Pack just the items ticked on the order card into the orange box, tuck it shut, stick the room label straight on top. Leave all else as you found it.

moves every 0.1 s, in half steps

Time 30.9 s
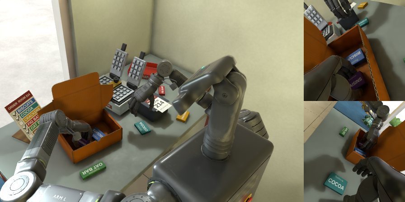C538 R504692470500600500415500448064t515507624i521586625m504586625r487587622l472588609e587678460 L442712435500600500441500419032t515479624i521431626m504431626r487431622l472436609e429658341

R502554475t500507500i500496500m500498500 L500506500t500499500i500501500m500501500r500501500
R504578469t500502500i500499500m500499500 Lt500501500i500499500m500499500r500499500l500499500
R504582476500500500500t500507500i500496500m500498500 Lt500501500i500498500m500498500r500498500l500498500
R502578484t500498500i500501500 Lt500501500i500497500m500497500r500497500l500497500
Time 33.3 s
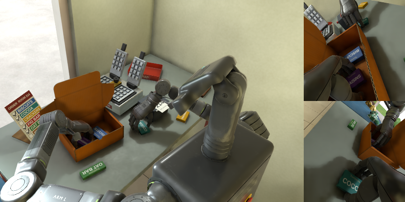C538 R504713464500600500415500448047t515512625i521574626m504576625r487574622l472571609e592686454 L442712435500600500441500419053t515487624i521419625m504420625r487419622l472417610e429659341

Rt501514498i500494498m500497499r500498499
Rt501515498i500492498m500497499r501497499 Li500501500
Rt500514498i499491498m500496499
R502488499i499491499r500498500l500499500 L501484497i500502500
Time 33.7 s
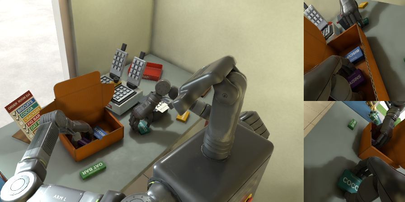C538 R504713464500600500415500448044t515515624i521574625m504574625r488573621l472571609e592686454 L442712435500600500441500419052t515487624i521419625m504420625r487419622l472417610e429659341

R502462499 L501456497m500499500
R499424498i500491499 L500416500i500501500
R496398498 L502388499e487442502
R475390490500502500500 L507388486500486500500i500499500
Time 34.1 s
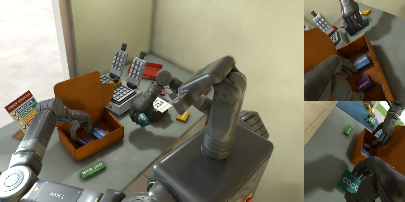C538 R504697464500600500415500448044t515515624i521574625m504574625r487573622l472571609e590682458 L442694435500600500441500419051t515487624i521421625m504419625r487419622l472417610e427652340

R445402479500504500500 L515412461500462500500
R415432465500506500500 L522452438500442500500
R395466457500508500500 L524484431500432500500
R386490453500510500500 L528504429499430498500
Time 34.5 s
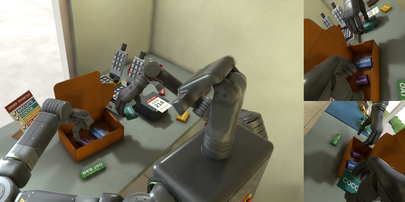C538 R486685457501600500412500452044t515515624i521574625m504574625r487573622l472571609e573676460 L446686423499600500478500403052t515486624i521420625m504419625r487419622l472417610e423644326

R381498454500510500500 L529508428501428497500
R382500455501510502500 L529508428502428499500
R384504454501510502500 L530510430500428500500
R404524463501508502500 L529510431499428498500
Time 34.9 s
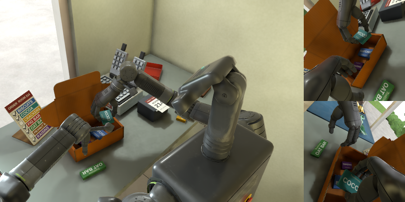C538 R462685448501600500409501458044t515515624i521574625m504574625r487573622l472571609e552673455 L451687409499600500527500404052t515486624i521420625m504419625r487419622l472417610e422643315

R436554475 L527508432499430498500e499500496
R469578489499504503500 L523516444500442500500
R491588497 L518528462498460501500
R500580500 L511528481497478499500
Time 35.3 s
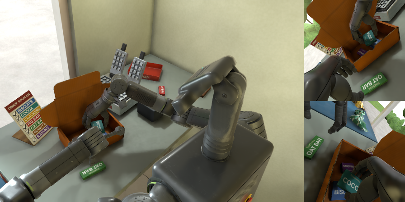C538 R456700446500600500409500460044t515515624i521574625m504574625r487573622l472571609e548677450 L455691399500600500559501419052t515486624i521420625m504419625r487419622l472417610e422645315

R503566501 L504516492
R502544499 L502506499500498500500
hold
R502506499
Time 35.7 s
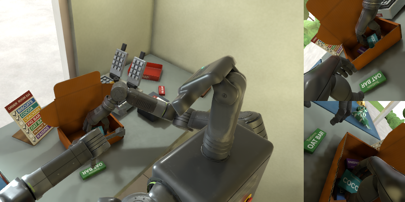C538 R456707446500600500409500460044t515515624i521574625m504574625r487573622l472571609e550681448 L455692398500600500561500421052t515486624i521420625m504419625r487419622l472417610e422646315

hold
hold
L502500499
hold
R503500501
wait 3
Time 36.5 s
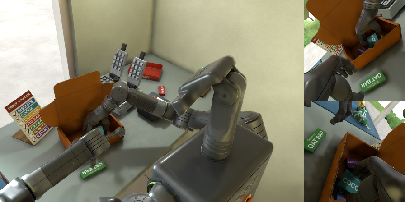C538 R456707446500600500409500460044t515515624i521574625m504574625r487573622l472571609e550681448 L455692398500600500561500421052t515486624i521420625m504419625r487419622l472417610e422646315

R500504500t499510499i500494499m500498500 L508528512t500497500i500503500m500503500r500504500l500502500
Rt500503500i500498500m500499500r500499500 L514554522t500495500i500505500m500505500r500505500l500504500
R502506499t500499500i500501500m500501500r500501500l500501500 L516580525m500505500
R503504501t500499500i500502500m500502500r500502500l500502500 L513582520i500502500m500501500l500503500e510540522
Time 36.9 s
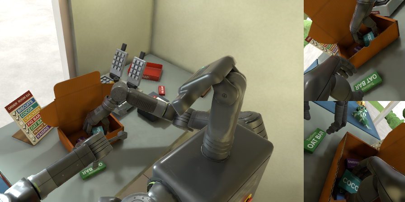C538 R456707446500600500409500460046t515514624i521575626m504575625r487574622l472571609e550681448 L457701402500600500561500421044t515483624i521424625m504424625r487424622l472421610e423652319

Rt500498500i500502500m500502500r500503500l500503500 L509578511t500492499i500504499m500501499
Rt500498500i500502500m500503500r500503500l500503500 L505562504t500500501i500501500m500501500
Rt500494500i500507500m500507500r500508500l500508500 L500536500t500496500i500503500m500502500
Rt500491500i500509500m500508500r500510500l500515500 Lt500503501i500499501m500501501
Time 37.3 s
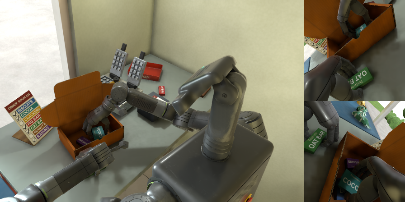C538 R456707446500600500409500460051t515512624i521578626m504579625r487578622l472575610e550681448 L458713403500600500561500421039t515480624i521426625m504425625r487424622l472422610e424658321

Rt500491500i500507500l500513500 L502504499t500502500i500499500
hold
Rm500502500 Li500498500
Rm500501500 Li500499500
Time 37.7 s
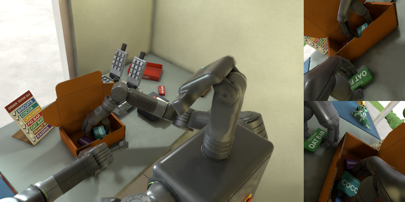C538 R456708446500600500409500460066t515504624i521585626m504585625r487586622l472588610e550681448 L458713403500600500561500421040t515480624i521425625m504426625r487424622l472422610e425658321

Lt500496500i500505500m500505500r500506500l500504500
Rt500502500
Rt500503500 Lt500495500i500505500m500506500r500506500l500504500
Lt501495500i500505500m500505500r500506500l501504500
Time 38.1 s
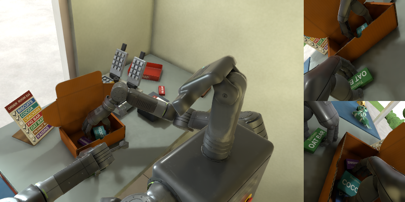C538 R456708446500600500409500460066t515504624i521585626m504585625r487586622l472588610e550681448 L458713403500600500561500421034t514479624i521430625m504430625r487430622l472426610e425658321

Rt500503500 Lt501495500i500505500m500505500r500506500l501505500
Rt500503500 Lt501500500i500505500m500501500r500506500
Lt501496499i500501499m500501499r500502499l500507500
Lt501490498i500503499m500501499r500502499
